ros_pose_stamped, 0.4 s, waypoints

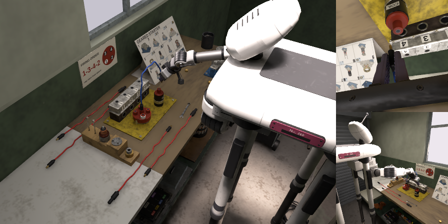R 667 -312 181, 55 -16 -82, 17 98 -8, 11. Base. Camera 30 824 1145, 34 -65 -68, -87 -49 4
pose: {position: {x: 0.6668, y: -0.3122, z: 0.1814}, orientation: {x: 0.068, y: 0.952, z: -0.064, w: 0.293}}
gripper: {position: 0.0107}
base: {forward: 0.0000, left: 0.0000, turn_left: 0.000}

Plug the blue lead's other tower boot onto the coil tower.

pose: {position: {x: 0.6738, y: -0.2996, z: 0.1639}, orientation: {x: 0.085, y: 0.949, z: -0.029, w: 0.302}}
gripper: {position: 0.0000}
